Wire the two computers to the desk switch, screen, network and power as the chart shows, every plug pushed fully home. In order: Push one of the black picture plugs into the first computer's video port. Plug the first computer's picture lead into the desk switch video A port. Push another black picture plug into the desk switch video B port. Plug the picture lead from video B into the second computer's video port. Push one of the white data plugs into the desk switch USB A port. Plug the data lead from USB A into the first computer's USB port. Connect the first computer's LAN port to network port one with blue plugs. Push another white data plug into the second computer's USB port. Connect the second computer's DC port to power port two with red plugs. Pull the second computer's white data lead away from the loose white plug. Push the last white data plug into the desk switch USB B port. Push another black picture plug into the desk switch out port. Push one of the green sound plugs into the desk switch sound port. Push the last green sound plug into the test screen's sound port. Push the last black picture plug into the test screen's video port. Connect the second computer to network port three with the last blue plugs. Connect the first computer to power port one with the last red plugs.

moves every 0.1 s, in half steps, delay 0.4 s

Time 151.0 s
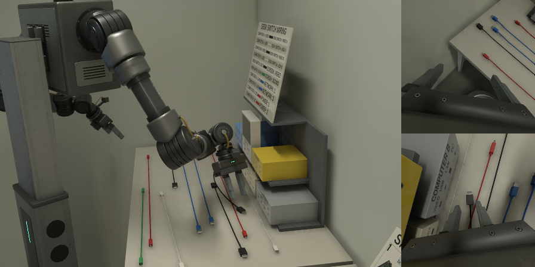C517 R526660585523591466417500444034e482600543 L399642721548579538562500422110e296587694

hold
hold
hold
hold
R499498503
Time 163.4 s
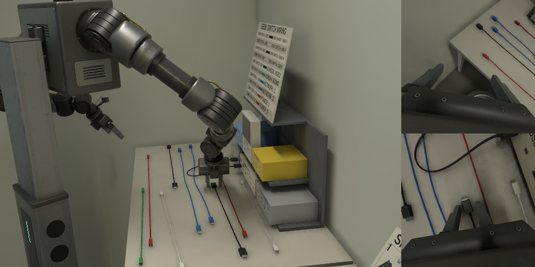C517 R506671635499591542600500502034e511576551 L399642721548579538562500422110e296587694

R503498501
R503482498500504500500
R505462497500510500500
R505460489500522500500
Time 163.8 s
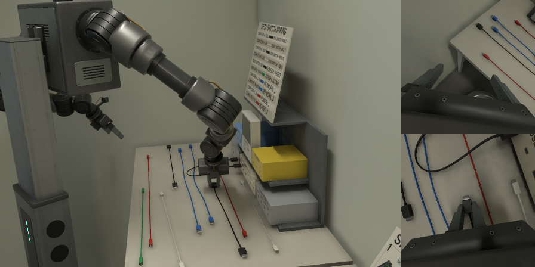C517 R506671635499591542600500502018e511576551 L399642721548579538562500422110e296587694

R505468487500532500500
R508480483500540500500e497496478
R510484483500542500500e498498482
R511486480500542500500
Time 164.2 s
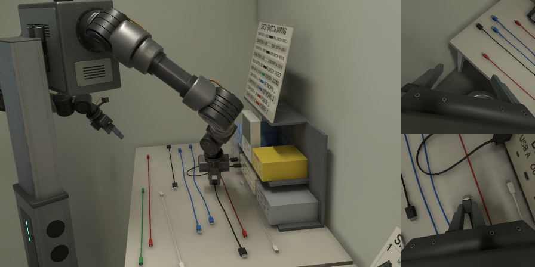C517 R507666635501591542600500498018e512575549 L399642721548579538562500422110e296587694

R511486480500542500500
R509486482500542500500
R509488482500542500500
R509488482500542500500
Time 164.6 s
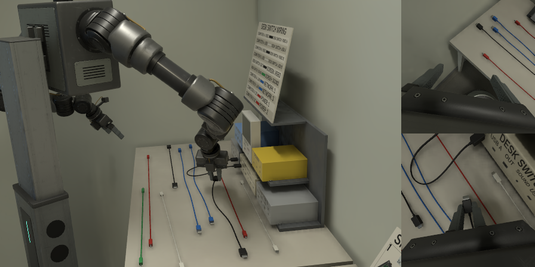C517 R508662631512591541596500471018e512573545 L399642721548579538562500422110e296587694

R511488480500542500500
R509486482499542498500
R511488480499542498500
R511488478500542500500e496508508
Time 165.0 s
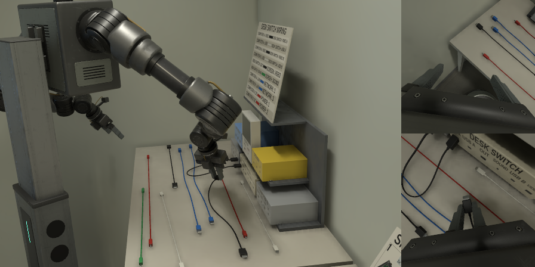C517 R510659627523591535584500445018e510575542 L399642721548579538562500422110e296587694

R513490474500542500500e497506507
R516492470500542500500
R518496466500542500500
R522500461500542500500
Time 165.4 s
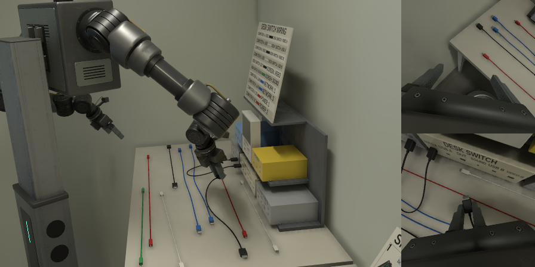C517 R512657624532591527564500423018e509577542 L399642721548579538562500422110e296587694

R527502457500542500500
R535510456498542501500
R543518461498538501500
R551530475499526498500
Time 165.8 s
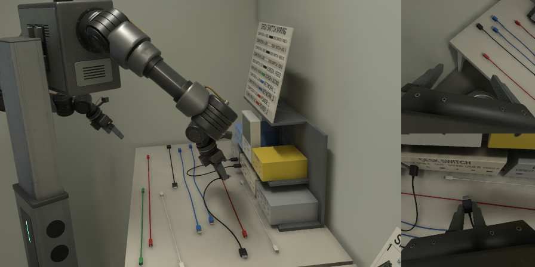C517 R515656617539591518540501409018e507578542 L399642721548579538562500422110e296587694

R552534491499512498500e510490500
R550528502
R542518505
R526508502
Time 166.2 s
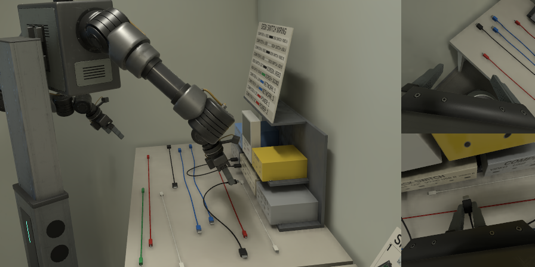C517 R523658610541591506514500401018e505580542 L399642721548579538562500422110e296587694

R510502500
hold
hold
hold
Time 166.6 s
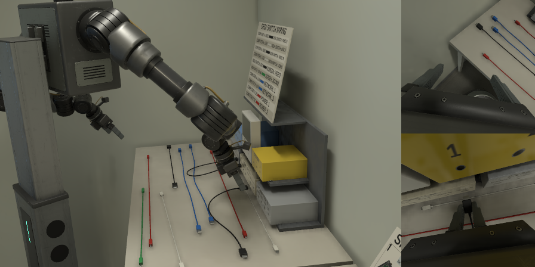C517 R532663610542591504511500401018e507579543 L399642721548579538562500422110e296587694

R504500502
R508500502
R512500504
R516500501
R518500502
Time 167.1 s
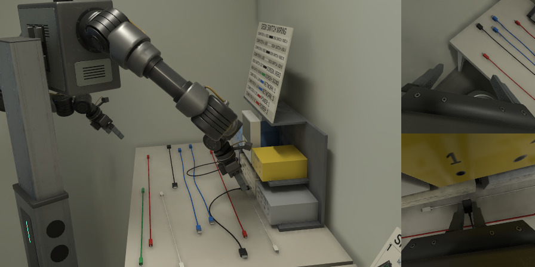C517 R533663610542591505512500401018e507579543 L399642721548579538562500422110e296587694

R521498502
R527500503
R529500504
R528500505
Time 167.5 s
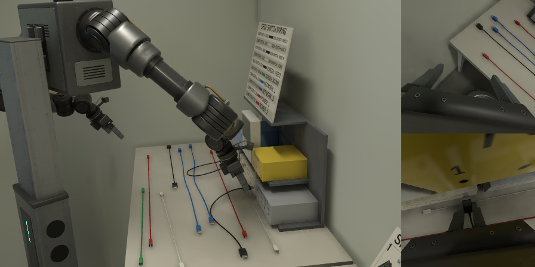C517 R534663610542591505512500401018e508578544 L399642721548579538562500422110e296587694

hold
R514500503
R508500502
hold
